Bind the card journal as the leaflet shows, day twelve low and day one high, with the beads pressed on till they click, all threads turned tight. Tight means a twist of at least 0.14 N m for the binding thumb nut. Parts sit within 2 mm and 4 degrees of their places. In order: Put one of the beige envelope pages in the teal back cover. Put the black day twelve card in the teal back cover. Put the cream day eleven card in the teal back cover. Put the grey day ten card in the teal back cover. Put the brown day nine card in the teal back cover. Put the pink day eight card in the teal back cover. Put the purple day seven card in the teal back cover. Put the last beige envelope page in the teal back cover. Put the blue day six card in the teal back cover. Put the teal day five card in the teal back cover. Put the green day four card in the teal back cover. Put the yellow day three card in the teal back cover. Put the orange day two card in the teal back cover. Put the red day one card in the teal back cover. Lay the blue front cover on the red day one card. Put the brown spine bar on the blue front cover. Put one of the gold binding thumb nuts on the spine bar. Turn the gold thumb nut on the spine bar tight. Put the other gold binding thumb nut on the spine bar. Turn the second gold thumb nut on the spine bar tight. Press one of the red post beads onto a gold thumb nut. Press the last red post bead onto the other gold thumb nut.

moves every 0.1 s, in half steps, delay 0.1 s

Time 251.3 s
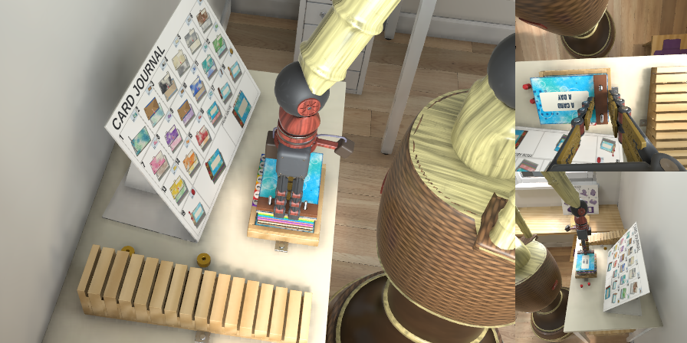C550 R526747438501600500487500401036e582590451

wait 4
R504496501
hold
hold
hold
R502462500
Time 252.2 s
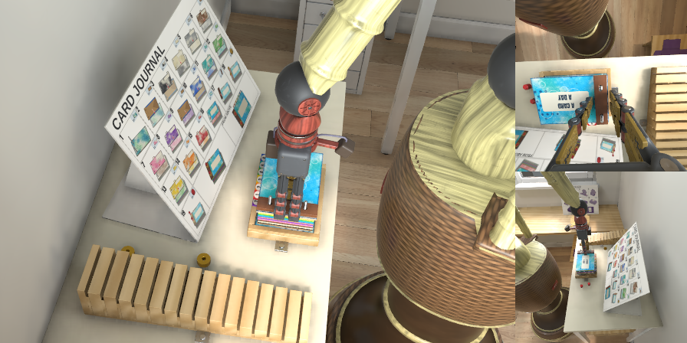C550 R526747439501600500487500401036e582590451

R500432500500496500500
R486436497500476502500
R473464491500452500500
R451478483500428500500
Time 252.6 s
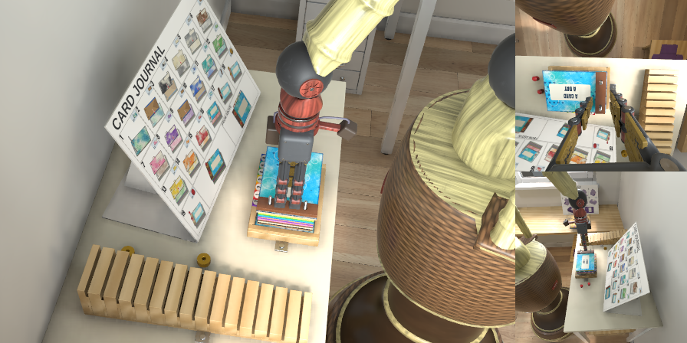C550 R524736438500600500504500400036e588586452

R436478477500410498500
R427480471500402500500
R425486469500400500500
R429500470500400502500
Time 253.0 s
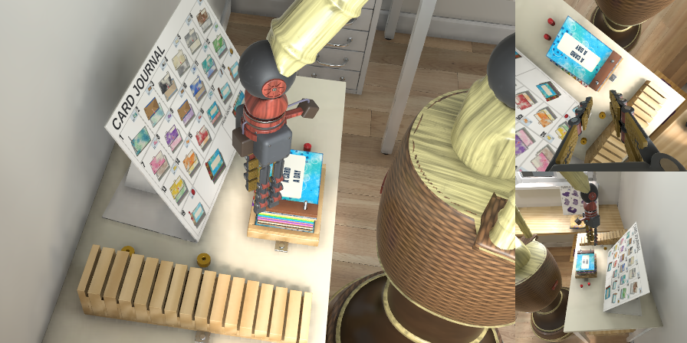C550 R509733432501600501566500425036e579589449

R435516471498398501500
R444538475498398501500
R451552481500400502500
R459562483500406502500
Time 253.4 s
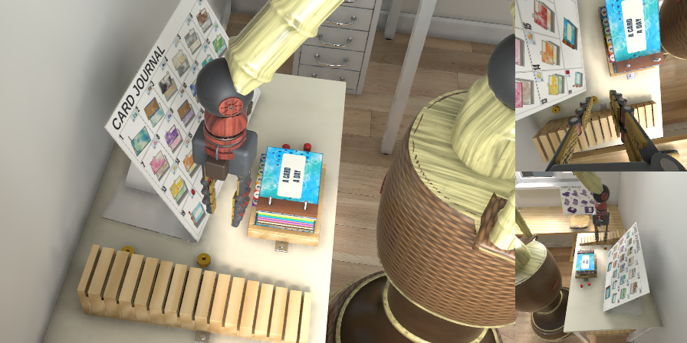C550 R496740426501600500599499488036e566596445

R467562485499414504500
R478552490499436504500
R487536495499460504500
R496516499500480502500
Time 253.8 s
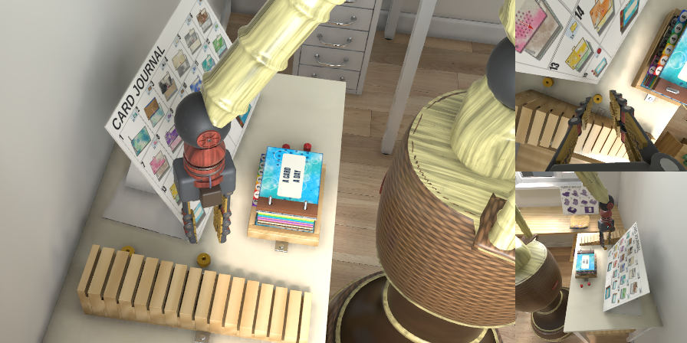C550 R490751424500600500593500536036e557603442

hold
hold
hold
hold
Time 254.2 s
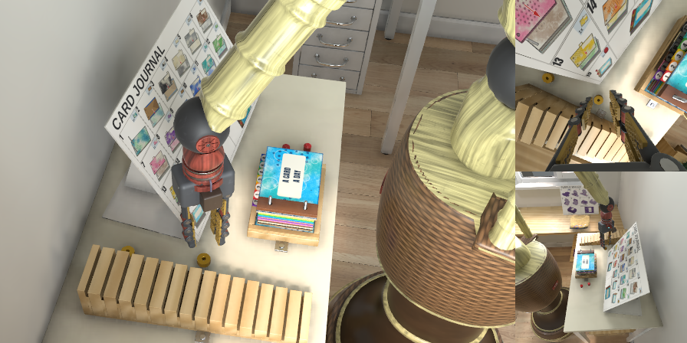C550 R489752424500600500592500538036e556604442

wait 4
R502494490
R503492482
R503496480
R502500486
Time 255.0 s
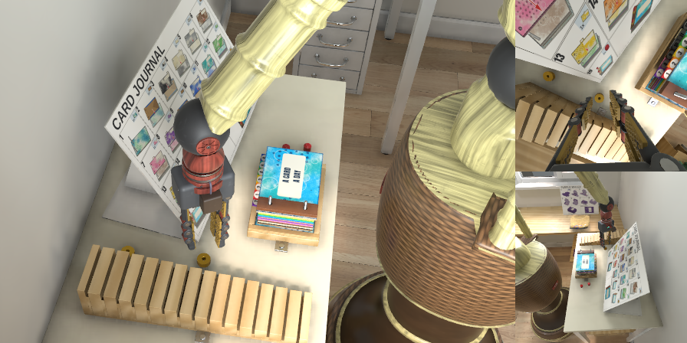C550 R489752421500600500592500538036e556604440

R502500492
hold
hold
hold
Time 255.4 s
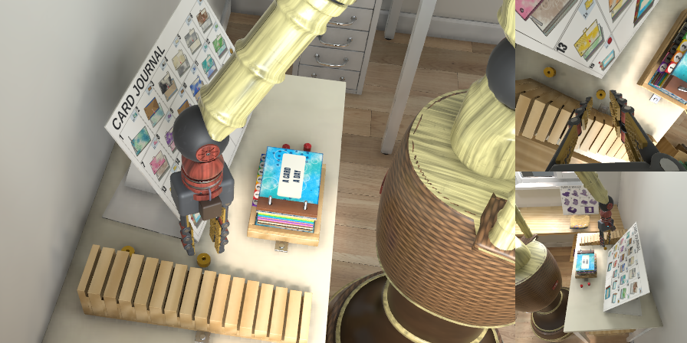C550 R489752420500600500592500538036e556604440

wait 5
R504512501
R504528501
R504538501
R502536500
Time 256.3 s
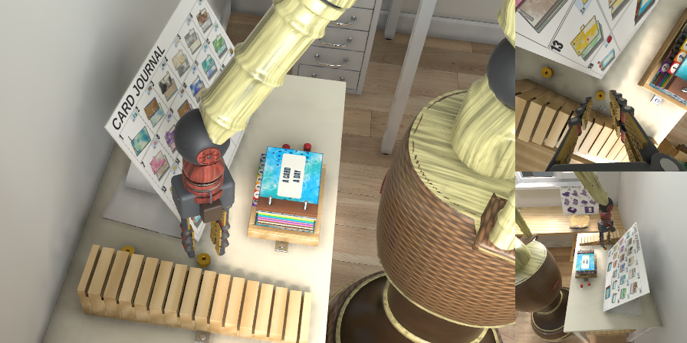C550 R490757420500600500592500538036e553607439

R504532501
R504524501
hold
R501500502
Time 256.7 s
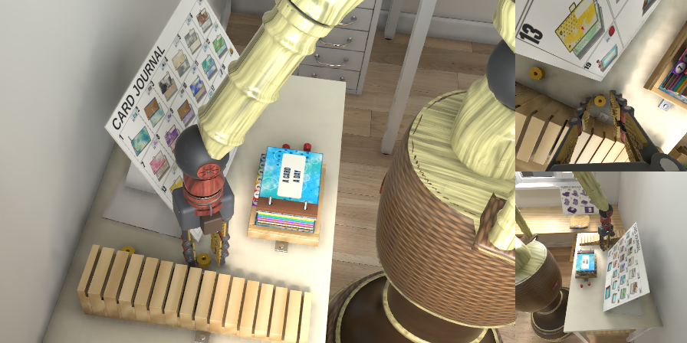C550 R489763420500600500592500538036e551611438

hold
hold
R502496500500500500464
hold
hold
